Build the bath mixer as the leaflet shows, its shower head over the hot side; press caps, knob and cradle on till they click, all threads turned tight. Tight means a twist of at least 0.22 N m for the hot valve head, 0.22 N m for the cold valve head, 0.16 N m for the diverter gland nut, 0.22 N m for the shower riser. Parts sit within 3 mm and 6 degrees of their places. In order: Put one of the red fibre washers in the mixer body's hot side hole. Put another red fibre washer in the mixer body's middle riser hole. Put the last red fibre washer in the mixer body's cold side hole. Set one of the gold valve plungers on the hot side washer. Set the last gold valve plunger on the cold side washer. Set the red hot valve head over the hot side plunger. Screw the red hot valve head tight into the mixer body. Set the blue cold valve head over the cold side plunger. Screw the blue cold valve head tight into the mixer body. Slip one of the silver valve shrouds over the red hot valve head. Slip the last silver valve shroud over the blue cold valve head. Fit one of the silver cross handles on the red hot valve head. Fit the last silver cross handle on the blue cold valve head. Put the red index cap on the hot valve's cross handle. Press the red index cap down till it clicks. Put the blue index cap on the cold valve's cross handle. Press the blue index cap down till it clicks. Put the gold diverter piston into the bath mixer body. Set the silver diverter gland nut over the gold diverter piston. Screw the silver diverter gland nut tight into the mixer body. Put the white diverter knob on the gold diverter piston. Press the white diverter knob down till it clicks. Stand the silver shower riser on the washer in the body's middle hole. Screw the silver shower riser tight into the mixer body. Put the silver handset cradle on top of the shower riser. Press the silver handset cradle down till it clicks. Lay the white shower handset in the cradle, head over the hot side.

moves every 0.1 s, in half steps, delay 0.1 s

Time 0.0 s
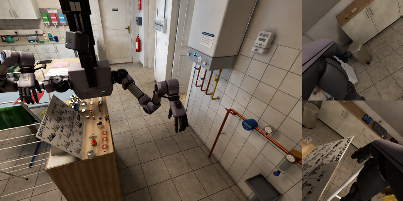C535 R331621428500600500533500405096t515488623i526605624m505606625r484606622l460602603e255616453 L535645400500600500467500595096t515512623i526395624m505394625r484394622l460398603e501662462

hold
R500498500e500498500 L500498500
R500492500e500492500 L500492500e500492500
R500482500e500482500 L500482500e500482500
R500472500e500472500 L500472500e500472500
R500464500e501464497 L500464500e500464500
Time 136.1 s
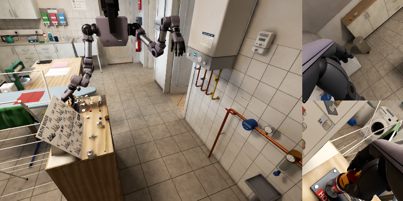C535 R331682491500600500412500452022t511527624i522564625m505566624r488542556l472540551e348638585 L544576520500600500476500597096t515512623i526395624m505394625r484394622l460398603e515593584

R496500495500586500500
R495500497502586501500t513544477i498480492
R495500497502586501500
R494498499502588501500t518544477m500479490
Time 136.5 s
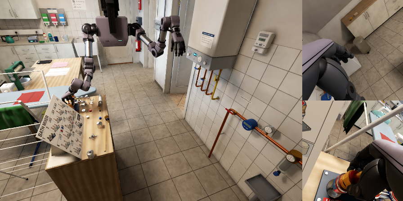C535 R331682490500600499401500511021t506529623i522563624m505566624r488543555l472540550e355631570 L544576520500600500476500597096t515512623i526395624m505394625r484394622l460398603e515593584

R493498501500586500500
R493498501502580501500
R495498502503566499500t524544477m500479490
R497498501501542498500
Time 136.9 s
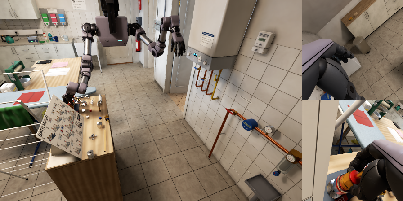C535 R330682490499600499417500555019t501530622i522561624m505565624r488543555l472540550e356623559 L544576520500600500476500597096t515512623i526395624m505394625r484394622l460398603e515593584

Rt529544476
hold
hold
R497500501500504500500t517525493i499490497m500489496
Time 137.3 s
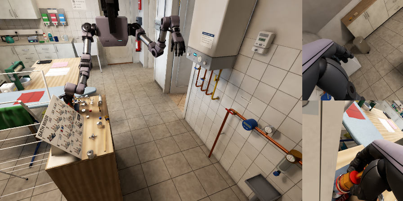C535 R330682490500600499423500564019t501529622i522562624m505565624r488543555l472540550e356620554 L544576520500600500476500597096t515512623i526395624m505394625r484394622l460398603e515593584

R498502499t499500500i500499500m500499500
R498502499500504500500t500499500i500501500m500501500
R498502499500500500500
R500502500500474500500t503500500i500502500m500501500
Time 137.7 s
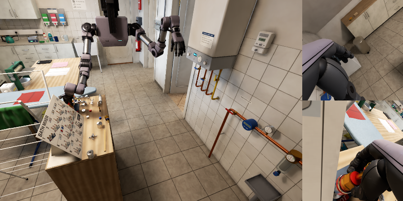C535 R330683490499600499422500563023t497527622i522563624m505567625r488543555l472540550e356620555 L544576520500600500476500597096t515512623i526395624m505394625r484394622l460398603e515593584

R501500498500444500500t503500500m500501500
R503502499500422500500t504496500i500505500m500505500r500500501
R503502499500410500500t510491501i501510501m500509500r500498505l500499504
R503502502500404500500t513489502i501512501m500511501r500497506l501498506
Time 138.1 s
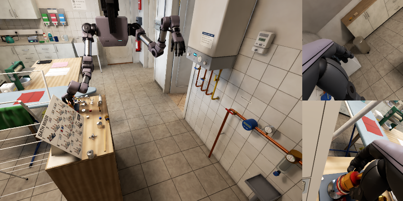C535 R330683490500600499403500526028t501524622i522566624m505570625r488543556l472540550e356627563 L544576520500600500476500597096t515512623i526395624m505394625r484394622l460398603e515593584

R503500502500402500500t511493502m500507501r500497507l501498506
R503500502498400499500t506498501i500503500m500502500r500499506l500499505
R502500501498402499500t503501500i500501500m500499500
R501500503498402499500t502502500m500498500l500500502
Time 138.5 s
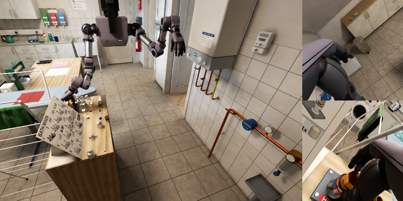C535 R331683490500600500414500448045t514516624i523576625m505578625r489540565l473538558e348638586 L544576520500600500476500597096t515512623i526395624m505394625r484394622l460398603e515593584

R502500501498404499500m500498500r500500501
R503500504500402500500r500500501
R501500503501400498500l500500501
R501500503499402497500
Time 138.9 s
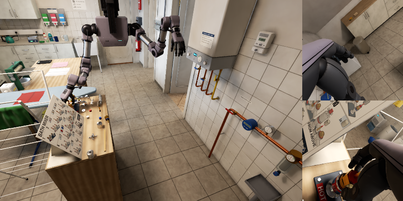C535 R331683491500600500468500405043t515518624i523576625m505576625r489540566l473538559e333639596 L544576520500600500476500597096t515512623i526395624m505394625r484394622l460398603e515593584

R499498502499404497500
R501500503499416497500
R500498500499434497500
R498498499501464498500
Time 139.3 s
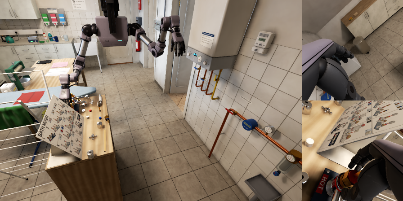C535 R331683491499600500523500403043t515518624i523576625m505576625r489540566l473538560e320635596 L544576520500600500476500597096t515512623i526395624m505394625r484394622l460398603e515593584

R497496498
hold
R500498500
hold
hold
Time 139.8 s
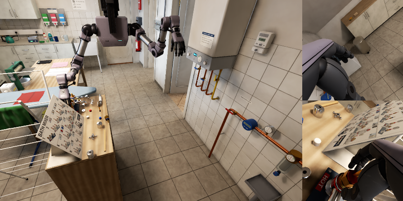C535 R331682491500600500533500406043t515518624i523576625m505576625r489540566l473538560e316633595 L544576520500600500476500597096t515512623i526395624m505394625r484394622l460398603e515593584

Rt500501500i500499500m500498500
Rt500505500i500495500m500495500
hold
Ri500495500m500495500
Rt500503500i500495500m500495500
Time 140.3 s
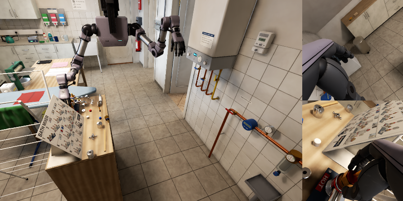C535 R331682491500600500533500405035t515522624i523571625m505572625r489540566l473538560e316633595 L544576520500600500476500597096t515512623i526395624m505394625r484394622l460398603e515593584

Rt500503500i500496500m500495500
Rt500504500i500496500m500495500
Rt500499500i500495500m500495500
Rm500498500
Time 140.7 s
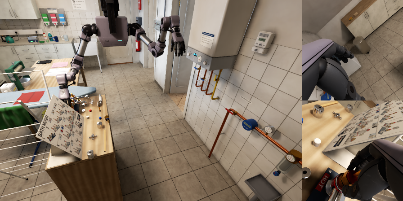C535 R331682491500600500533500405028t515523624i522566625m505566626r489540566l473538560e316633595 L544576520500600500476500597096t515512623i526395624m505394625r484394622l460398603e515593584

Rt500501500i500500499
Rt502520496i499493498m500492497r500500499l500500499
Rt504535488i499485495m500484493r500500497l500500497
R500500500500504500500t505540483i498480493m500481490
R501500498500526500500t505541482i498479492m500480490r500500497
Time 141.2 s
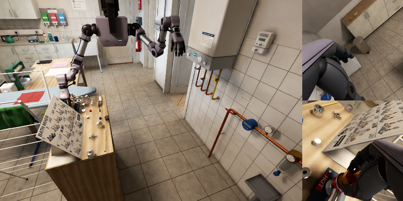C535 R331682491500600500532500405023t514526624i522565625m505564625r489540564l473538558e316633595 L544576520500600500476500597096t515512623i526395624m505394625r484394622l460398603e515593584

R501500498500552500500t507543479i498477491m500478489r500500497l500500498
R499500497499572502500i498478491l500500498
R497500496499582502500t513543479r500500497l500500498
R496500495499588502500t516543479i498480492r500501497l500500498
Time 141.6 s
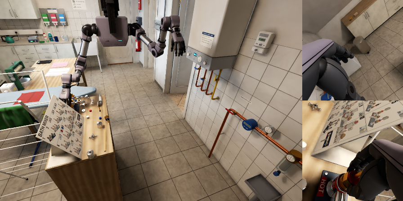C535 R332682491501600500487500401022t504526623i522561624m505565625r489540561l473538555e328638597 L544576520500600500475500597096t515512623i526395624m505394625r484394622l460398603e515593584

R492500498501588503500t520544478i499483492m500477488l500501498
R488500500501590503500i499485494r500501497l500501498
R486500501503590504500
R482500504503590504500t519543479i499489495m500474487r500501498l500501498
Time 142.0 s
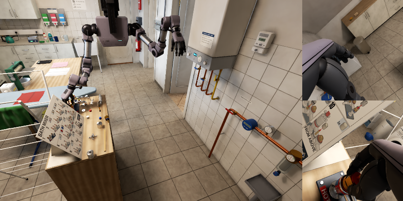C535 R333682490502600499432500426019t503528623i521556623m505567625r488541557l473539553e343640591 L545576520500600500475500597096t515512623i526395624m505394625r484394622l460398603e515593584

R483498506503590504500t523543478m500473486
R482498511503582502500t526543478i499493496m500475488r500502499
R480502514505568503500t509537480i500493496l500501499
R491504520506542501500t499524486i499486495m500473487
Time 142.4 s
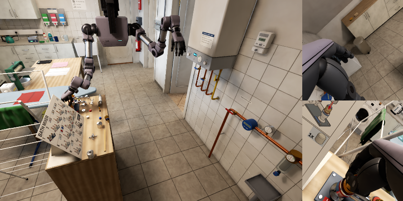C535 R330681488500600498405500468000t525550616i521555622m505561624r488543556l472540551e350637582 L544576519500600500476500597096t515512623i526395624m505394625r484394622l460398603e515593584

Rt496518490m500481491
R508508514i498480492m500481491
Rt498518489i498477490m500480490
R509508512t498518490
R507506508503500499500t496507497i499487495m500489494r500499502l500499502
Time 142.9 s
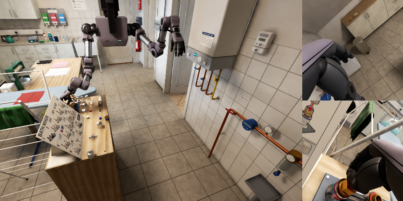C535 R329681489499600498402499479000t523553616i521558624m505556624r488543555l472540551e351635578 L544576519500600500476500597096t515512623i526395624m505394625r484394622l460398603e515593584

R503504504501500498500t493483506i500505500m500507500r500497506l501498505
Rt493465508i502517501m500520502r500498506l500498505
R504504505t493464508i502517501m500523502r500497507l500499505
Rt492458507m500516501r500499506l500499505
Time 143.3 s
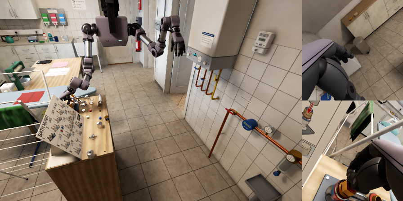C535 R328681488499600498402498480000t522551617i522564625m505562624r489541560l473538555e351635577 L544576520500600500476500597096t515512623i526395624m505394625r484394622l460398603e515593584

R513506510t490457505
R515492511t489453504
R516474512t487450503
R515460513t486454500m500499501
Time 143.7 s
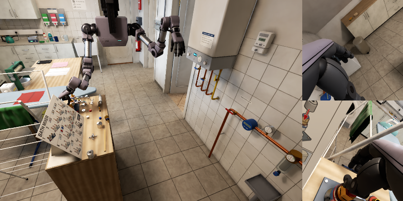C535 R327679488498600497402498480027t522535620i523576626m505578625r489540566l473537560e351635577 L544577520500600500476500597096t515512623i526395624m505394625r484394622l460398603e515593584

R502446505t496493499m500499500
R497444496t503517502
R501462498500500500500t505522503
R500482500t504516501
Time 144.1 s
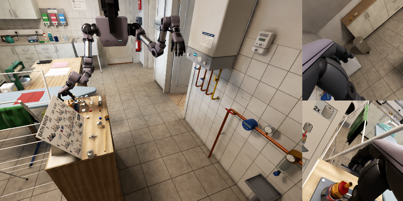C535 R329668489500600498402499480057t512505624i523577626m505577625r489540566l473537560e351635576 L544576520500600500476500597096t515512623i526395624m505394625r484394622l460398603e515593584

hold
Rt501503500
hold
R500500500 B501501501
B505508508
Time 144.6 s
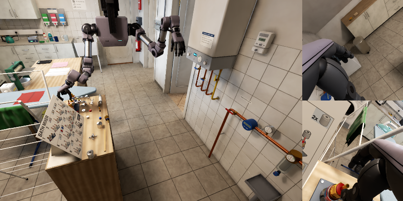C535 R329666489500600498402499480045t515516624i523577626m505577625r489540566l473537560e351634576 L544576520500600500476500597096t515512623i526395624m505394625r484394622l460398603e515593584

B511520522
B518533537
B524545549
R504500500 B527551554
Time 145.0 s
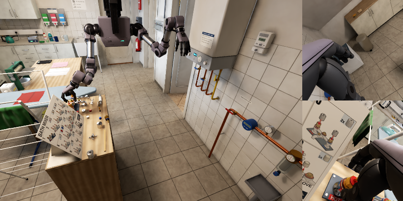C535 R351666481500600498404499472045t515516625i523577626m505577625r489540566l473537560e370634568 L563577528500600500468500595096t515512623i526395624m505394625r484394622l460398603e533593592

B527551555
B524545549
B519536539
B512523525
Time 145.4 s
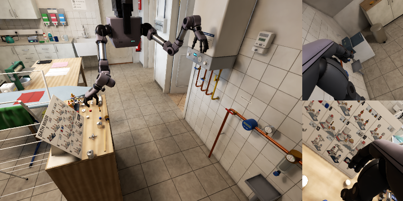C535 R399666470500600498409499458045t515516625i523577626m505577625r489540566l473537560e402634559 L601576549500600500454500589096t515512623i526395624m505394625r484394622l460398603e560593606

B504509511
hold
hold
hold
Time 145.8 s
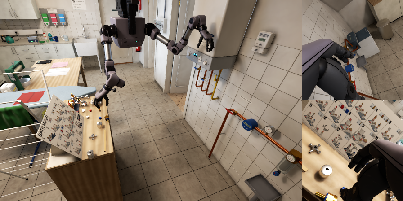C535 R408666469500600498411499455045t515516625i523577626m505577625r489540566l473537560e407634558 L608576554500600500451500587096t515512623i526395624m505394625r484394622l460398603e564593609

hold
hold
R503528503510500498500
R507558507520498497500
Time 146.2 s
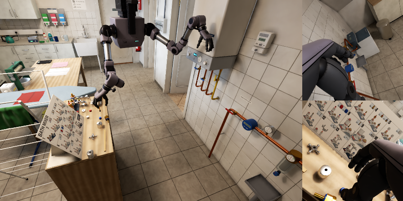C535 R408667469500600499411500455045t515516625i523577626m505577625r489540566l473537560e406634558 L607576554500600500451500587096t515512623i526395624m505394625r484394622l460398603e563593609

R510584510530496495500
R512596514534496494500
R510586513531498494500
R509562508521498495500
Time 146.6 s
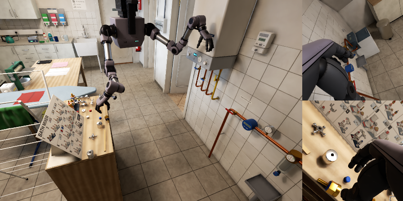C535 R410685472503598521412513455045t515516625i523577626m505577625r489540566l473537560e410631553 L608576554500600500451500587096t515512623i526395624m505394625r484394622l460398603e563593609

R504532501
R501512501
R500500500500500500500
hold
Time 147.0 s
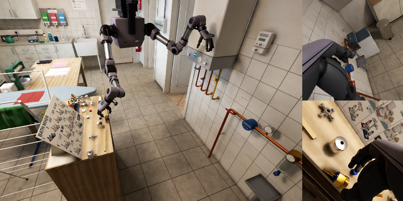C535 R411691473505596527412517455045t515516625i523577626m505577625r489540566l473537560e411630551 L608576554500600500451500587096t515512623i526395624m505394625r484394622l460398603e563593609

hold
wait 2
R499500501
hold
hold
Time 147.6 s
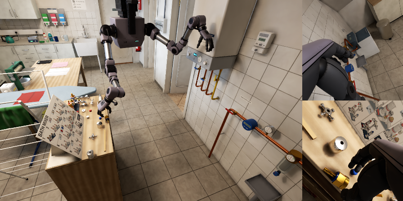C535 R411691473505596527412517455045t515516625i523577626m505577625r489540566l473537560e411630551 L608576554500600500451500587096t515512623i526395624m505394625r484394622l460398603e563593609

hold
R499518499
R500538500500498500500
R501546501
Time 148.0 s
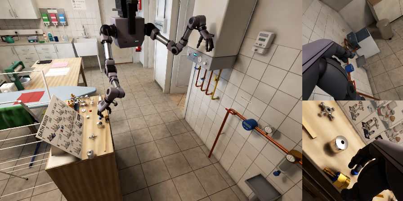C535 R411694473504596528413517455045t515516625i523577626m505577625r489540566l473537560e411629550 L608576554500600500451500587096t515512623i526395624m505394625r484394622l460398603e563593609

R503544500
R501538499
R501528499
R500516500
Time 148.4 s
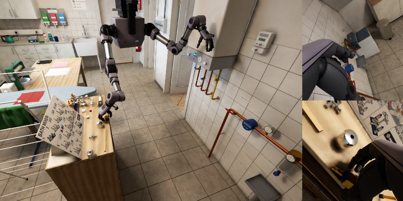C535 R411702473504596528413517454045t515516625i523577626m505577625r489540566l473537560e413628549 L608576554500600500451500587096t515512623i526395624m505394625r484394622l460398603e563593609

hold
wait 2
Rt500504500i500496500m500497501
Rt500505500i499494500m500496501
Rt500505500m500495500
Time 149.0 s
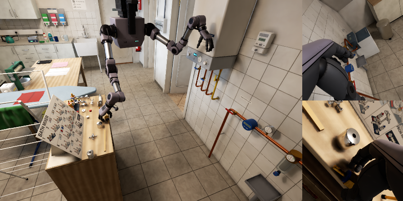C535 R411703473504596527413517454042t515518625i523574626m505575625r489540566l473537560e413628548 L608576554500600500451500587096t515512623i526395624m505394625r484394622l460398603e563593609

Rt500505500i499494500m500494500
Rt500505500i499494500m500494500
R500500500t500505500i499494500m500495500
Rt500505500i500499500m500494500
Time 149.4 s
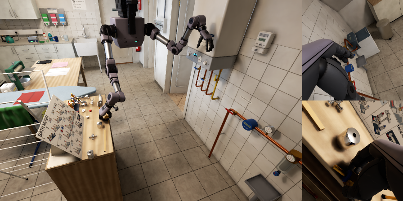C535 R411703473504596527413517454030t515523625i522567626m505569626r489540566l473537560e413628548 L608576554500600500451500587096t515512623i526395624m505394625r484394622l460398603e563593609

Rt501505499i500496499m500497499
Rt502513497i499493498m500494498r500501498l500500498
Rt502521494i499488497m500491496r500500497
R500488500t502523493i499488496m500490496l500500497
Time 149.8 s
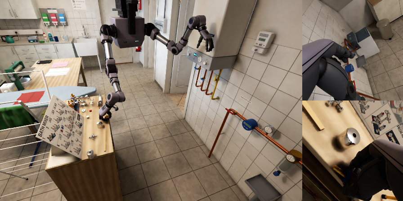C535 R411703473504596528413517454027t515525625i522566626m505567626r489540565l473537559e413628548 L608576554500600500451500587096t515512623i526395624m505394625r484394622l460398603e563593609

R500468500t502523493i499487496m500489496r500500497
R482456499503492506500r500500497l500500498
R453452499507478518500l500500498
R424462504512466531500r500500497l500500498
